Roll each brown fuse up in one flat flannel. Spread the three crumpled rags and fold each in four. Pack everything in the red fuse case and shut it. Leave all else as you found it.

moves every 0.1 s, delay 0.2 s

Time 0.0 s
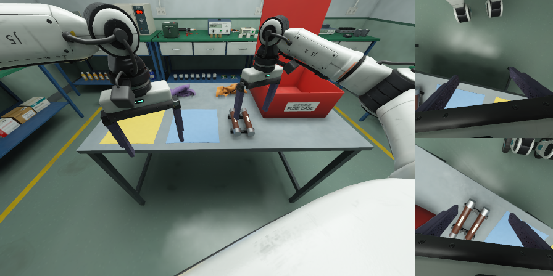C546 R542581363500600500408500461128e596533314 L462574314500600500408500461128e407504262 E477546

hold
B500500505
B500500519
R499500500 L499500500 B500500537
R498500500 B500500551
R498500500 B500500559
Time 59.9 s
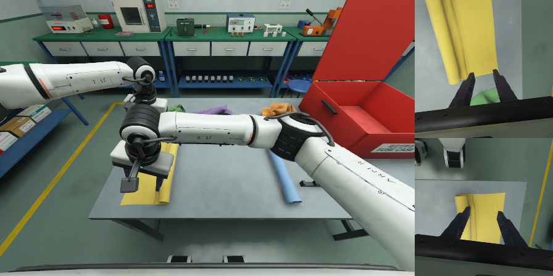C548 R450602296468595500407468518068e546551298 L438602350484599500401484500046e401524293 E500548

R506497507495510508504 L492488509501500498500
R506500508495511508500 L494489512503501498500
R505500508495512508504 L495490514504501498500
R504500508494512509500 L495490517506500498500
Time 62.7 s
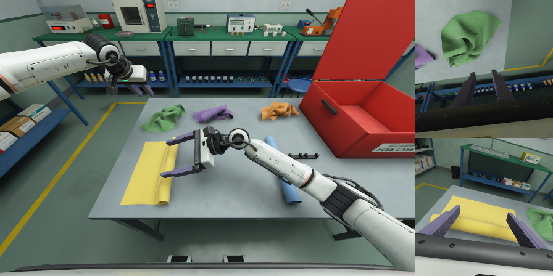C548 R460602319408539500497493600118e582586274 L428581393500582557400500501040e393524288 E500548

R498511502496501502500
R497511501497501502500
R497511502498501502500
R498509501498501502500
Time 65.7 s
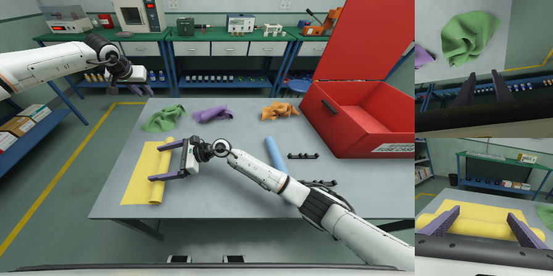C548 R446611320406534500500500600120e569591273 L428581393500582557400500501040e393524288 E500548

hold
R497502500
R492502500
R489503500
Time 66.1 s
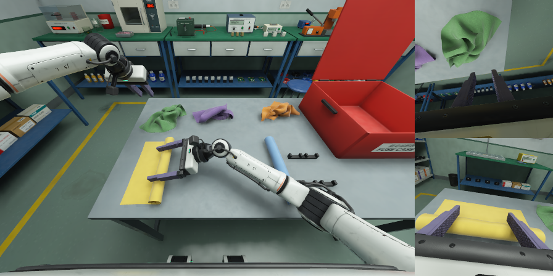C548 R446611320406534501500500600120e568591274 L428581393500582557400500501040e393524288 E500548

R488503500
R487504500
R487504500
R488504500
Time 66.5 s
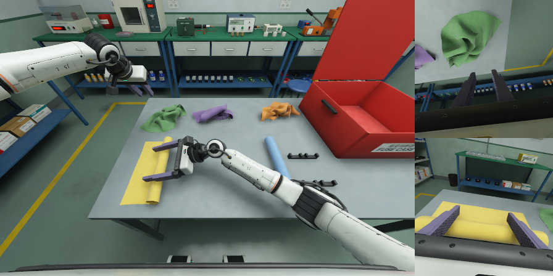C548 R440612320406534500500500600120e564591275 L428581393500582557400500501040e393524288 E500548

R489504500
R489504500
R489504500
R488504500
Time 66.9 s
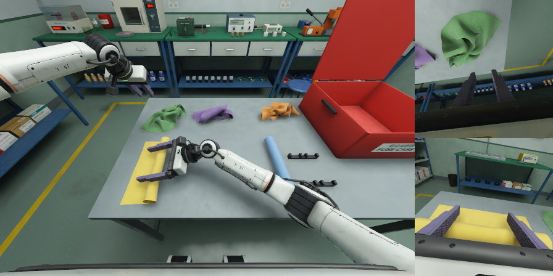C548 R435613320406534500500500600120e559590275 L428581393500582557400500501040e393524288 E500548

R488504500
R487504501
R485504501
R484504500
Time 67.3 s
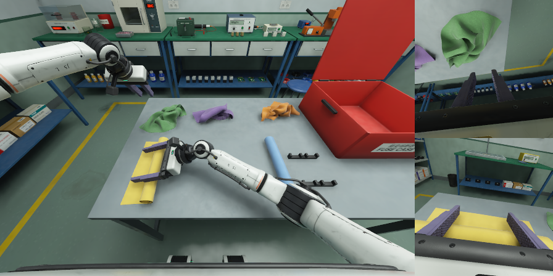C548 R430614320406534500500500600120e554590276 L428581393500582557400500501040e393524288 E500548

R483504500
R483503500
R484503501
R487503501
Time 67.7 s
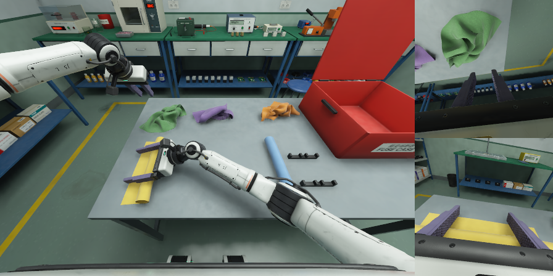C548 R422615320406534500500500600120e547589276 L428581393500582557400500501040e393524288 E500548

R490502500
R495501500
R498501500
hold
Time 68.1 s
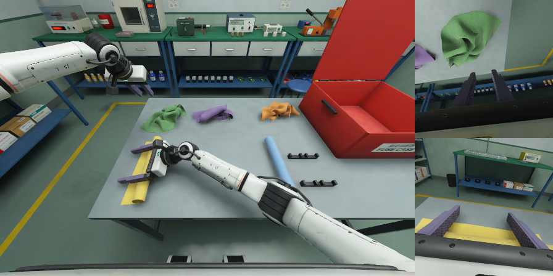C548 R418616320406534500500500600120e542587276 L428581393500582557400500501040e393524288 E500548

hold
hold
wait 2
Re503495505
R500500500e507489513
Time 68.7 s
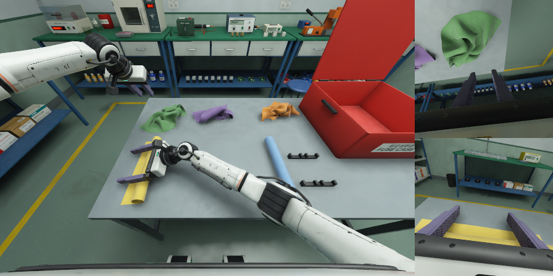C548 R418616320406534501501500600120e542587276 L428581393500582557400500501040e393524288 E500548

Re509485516
Re507485516
Re506485514
Re504485513
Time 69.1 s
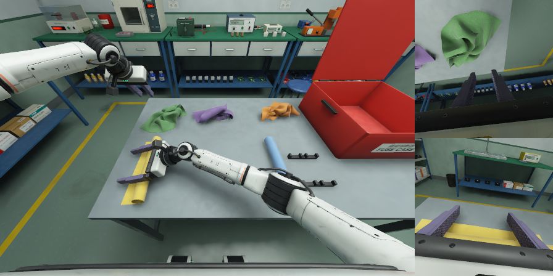C548 R418616320406534501501500600120e545582283 L428581393500582557400500501040e393524288 E500548

Re503485511
Re501485510
Re501486509
Re500487508
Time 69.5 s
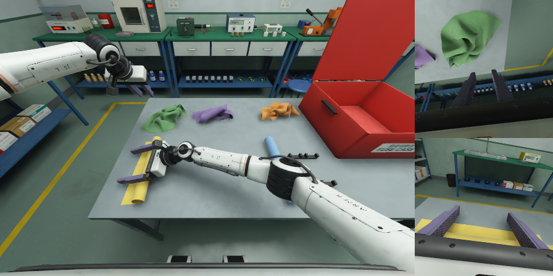C548 R418616320406534501501500600120e547575288 L428581393500582557400500501040e393524288 E500548

R501500500e500489507
R502497500
R502494500
R503491500
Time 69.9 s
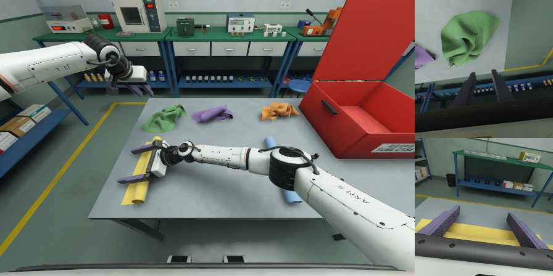C548 R418616320406534501501500600120e547570291 L428581393500582557400500501040e393524288 E500548

R506490499
R513489499500500501500
R520488498500500502500
R528488497500500503500
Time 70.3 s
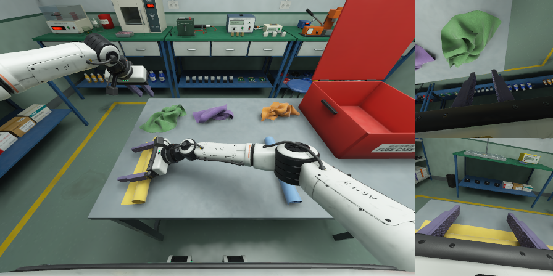C548 R422612320406534501501500600120e552567293 L428581393500582557400500501040e393524288 E500548

R531488496500499503500
R527490496500499503500
R519494498
R510501499
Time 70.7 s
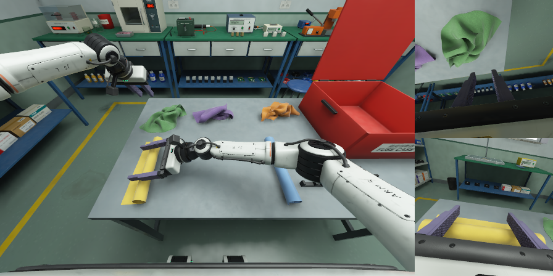C548 R434607319405530501501500600120e566567293 L428581393500582557400500501040e393524288 E500548

R504505499
R502507500
R501507501
R498506500
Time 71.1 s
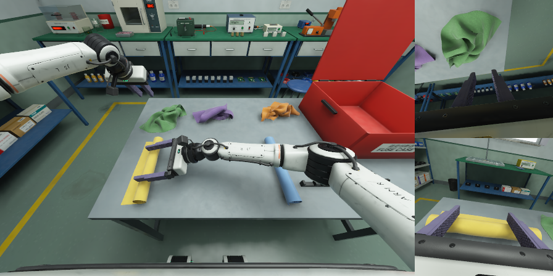C548 R437608318404530500500500600120e569568292 L428581393500582557400500501040e393524288 E500548

R495505499
R492504500
R489504500
R485504500
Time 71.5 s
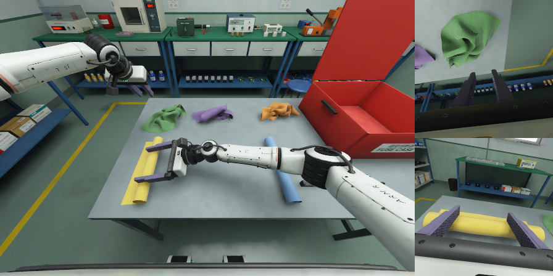C548 R435610318404529500500500600120e567570291 L428581393500582557400500501040e393524288 E500548

R483505500
R481505500
R480505500
R479506500
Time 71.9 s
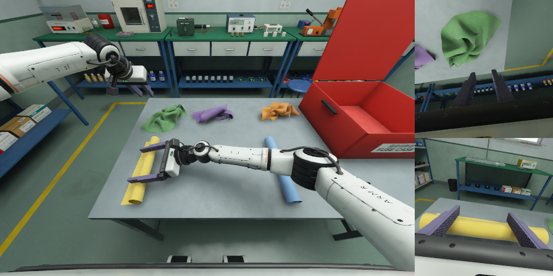C548 R427611318404529500500500600120e559572291 L428581393500582557400500501040e393524288 E500548

R478506500
R478506500
R478505500
R479504500
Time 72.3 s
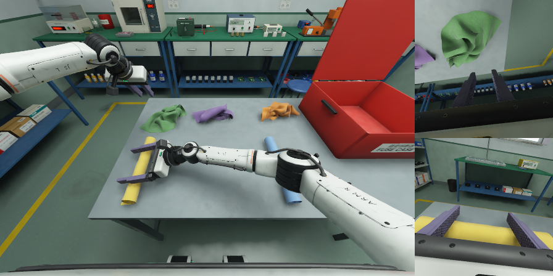C548 R418612318404529500500500600120e549573290 L428581393500582557400500501040e393524288 E500548

R480503500
R482502501
R484502501
R487501500
